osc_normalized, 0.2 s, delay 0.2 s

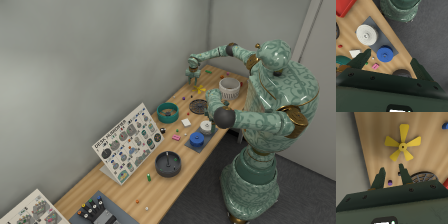R 391 -594 83, 4 6 -100, -92 39 -1, 38. L 347 -24 212, 0 0 -100, 0 100 0, 110. Base. Camera 582 935 1251, 1 -72 -69, -100 4 -6

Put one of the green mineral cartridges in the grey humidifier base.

[-0.186, -0.181, -0.017, 0.096, -0.141, -0.471, 0.31, 0.000, 0.000, 0.000, 0.000, 0.000, 0.000, -1.00, 0.000, 0.000, 0.000]
